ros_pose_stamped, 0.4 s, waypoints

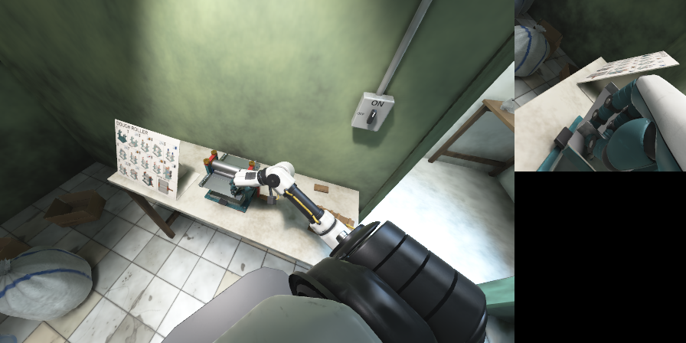R 452 -215 142, 32 24 -92, 59 71 39, 0, tips 18 41 123, 23 58 126, 1 52 125, -10 40 63, -21 39 57. Base. Head -34 47. Camera 56 -49 720, 56 -38 -73, -56 -83 0
pose: {position: {x: 0.4522, y: -0.2146, z: 0.1418}, orientation: {x: 0.341, y: 0.918, z: 0.172, w: 0.111}}
gripper: {position: 0.0000}
thumb: {thumb_x: 0.0182, thumb_y: 0.0407, thumb_z: 0.1232}
index: {index_x: 0.0226, index_y: 0.0576, index_z: 0.1262}
middle: {middle_x: 0.0010, middle_y: 0.0522, middle_z: 0.1250}
ring: {ring_x: -0.0096, ring_y: 0.0401, ring_z: 0.0626}
little: {little_x: -0.0208, little_y: 0.0391, little_z: 0.0569}
base: {forward: 0.0000, left: 0.0000, turn_left: 0.000}
head: {pan: -0.594, tilt: 0.820}

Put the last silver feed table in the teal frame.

pose: {position: {x: 0.4520, y: -0.2145, z: 0.1417}, orientation: {x: 0.341, y: 0.917, z: 0.172, w: 0.113}}
gripper: {position: 0.0100}
thumb: {thumb_x: 0.0163, thumb_y: 0.0342, thumb_z: 0.1239}
index: {index_x: 0.0226, index_y: 0.0626, index_z: 0.1262}
middle: {middle_x: 0.0015, middle_y: 0.0581, middle_z: 0.1248}
ring: {ring_x: -0.0097, ring_y: 0.0402, ring_z: 0.0628}
little: {little_x: -0.0209, little_y: 0.0391, little_z: 0.0570}
base: {forward: 0.0003, left: 0.0005, turn_left: 0.000}
head: {pan: -0.592, tilt: 0.819}
